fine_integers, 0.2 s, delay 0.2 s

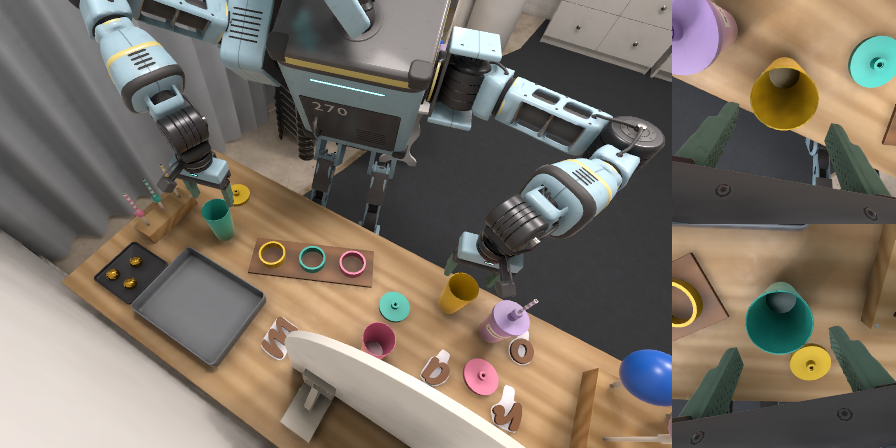R 411 -254 153, 0 0 -100, 1 -100 0, 79. L 434 361 153, -1 0 -100, 0 -100 0, 79. Base. Camera 814 147 814, -53 -12 -84, -28 96 4
41138,-25388,15320,31377,80,-39,7900,43393,36132,15291,-31401,8,101,7900,0,0,0

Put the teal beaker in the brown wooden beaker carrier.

42086,-25256,13092,31383,82,-28,7900,43359,36123,15322,-31386,-6,93,7900,4,13,2
